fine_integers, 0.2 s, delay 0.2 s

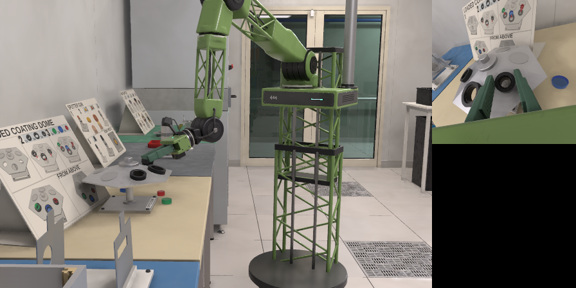R 1009 -111 130, 86 -39 -33, -45 -88 -15, 38. Base. Camera 2095 844 417, -83 -53 -16, -54 84 0
100869,-11114,12996,23384,-7017,17196,3784,0,0,0

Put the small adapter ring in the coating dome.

101171,-11135,12068,23381,-7014,17201,2861,-2,-9,0
